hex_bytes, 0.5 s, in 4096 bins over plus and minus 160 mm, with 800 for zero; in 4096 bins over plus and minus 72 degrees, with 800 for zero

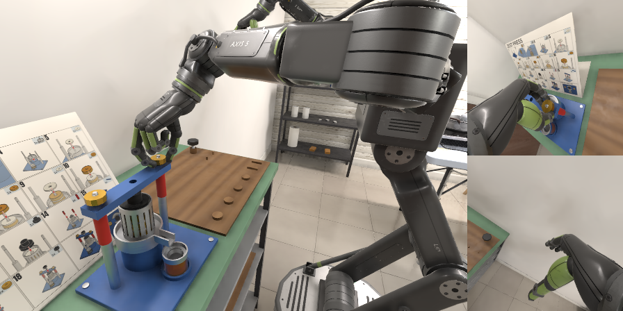R 50 1 1094, 0 100 0, -93 0 37, 96, tips 15 -12 123, 21 106 124, 4 106 125, -13 107 122, -28 104 102. L -139 213 449, 1 100 0, 90 -1 44, 20, tips 18 -31 124, 24 -70 125, 6 -64 124, -10 -40 60, -21 -40 55. Base. Camera 416, 2 41 91, 100 -4 0

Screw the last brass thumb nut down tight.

8057FE7FF8008008000008008008008008008008008008008008008008008008007F77EF8028077F99CEF407F879F7C17F983E7E77FB8317EC7F57F27E87F57F97E1800800800
